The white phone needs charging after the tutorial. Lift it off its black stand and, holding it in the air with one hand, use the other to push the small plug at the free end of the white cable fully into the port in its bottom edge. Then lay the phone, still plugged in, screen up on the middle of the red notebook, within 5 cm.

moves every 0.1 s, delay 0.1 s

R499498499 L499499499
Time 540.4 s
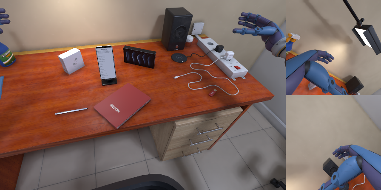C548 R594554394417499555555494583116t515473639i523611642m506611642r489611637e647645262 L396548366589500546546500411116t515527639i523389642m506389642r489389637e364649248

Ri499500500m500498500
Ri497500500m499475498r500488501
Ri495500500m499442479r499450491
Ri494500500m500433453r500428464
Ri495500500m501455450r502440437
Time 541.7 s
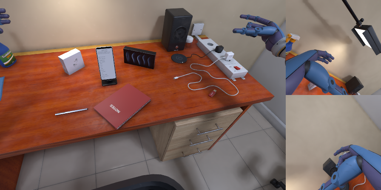C548 R594551394417499555555494583085t515473639i515611642m506535581r491531571e648641262 L396546366589500546546500411116t515527639i523389642m506389642r489389637e361644247

R499472498e504473501 L499471498e490469493
R500472499e503474502 L499473499e492470494
R499476500e501477500 L499478499e495474493
R499479499e500478498 L499480499e497476493
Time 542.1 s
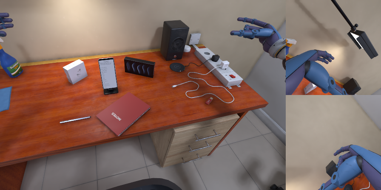C546 R593555395417498556556493583085t515473639i515611642m506534580r491531571e647646264 L394550368589500546546500411116t515527639i523389642m506389642r489389637e355647247

R499477499e501477498 L499478499e497475494
R500477499e501477498 L499478499e497474494
R500478499e501477498 L499478499e497474494
R499479499e500478498 L499480499e497475494
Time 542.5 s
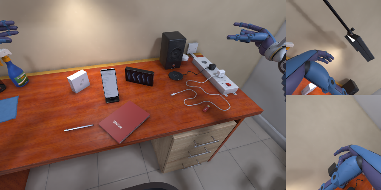C544 R593554402416498555555493583085t515473639i515611642m506534580r491531571e650644271 L395548373588500547547500412116t515527639i523389642m506389642r489389637e356644249

R499479499e501478498 L499480499e497475494
R499480499e501478498 L499480499e496475494
R499482499e501479496 L500483499e496476492
R499488499e500483495 L500490499e497481490
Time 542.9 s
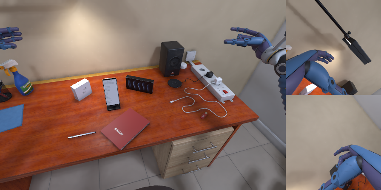C542 R591555405417499555555493583085t515473639i515611642m506534580r491531571e648644272 L393549376588500547547500412116t515527639i523389642m506389642r489389637e353643250

L499496499e498490493
R499499499499500500500
hold
hold
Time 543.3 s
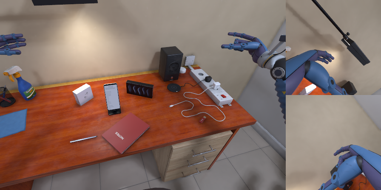C541 R590559409416499554554494584085t515473639i515611642m506534580r491531571e648646275 L392553378588500548548500412116t515527639i523389642m506389642r489389637e351644248

hold
R499499498500500499500t500501500i500499500 L501499498501501501500t500499500i500501500m500501500r500501500
R498501499500499498500t500504502i500496500 L504502499502501503500t500497501i500504500m500504500r500504500
R497504500500498497500t500507503i500492500 L507506500503502506500t500496502i500505500m500505500r500505500
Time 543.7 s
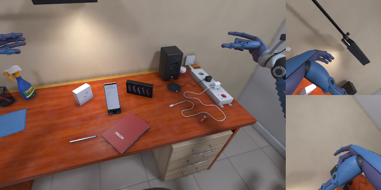C542 R590559408416500554554494584084t515473639i515610642m506534580r491531571e649645274 L393553378588500547547501412116t515526639i523390642m506390642r489389637e351644248

R496506500500497497500t500509502i500490500 L510509501505503509500t500494502i500505500m500505500r500505500
R495509501500497496500t500510501i500490500 L513513502507504511500t500494501i500505500m500505500r500505500
R493511501500496495500t500508502i500490500 L516516502508505513500t500496501i500501500m500501500r500505500
R492514502500495493500t500510500i500490500 L518518502509506515500t500499500i500504500m500504500
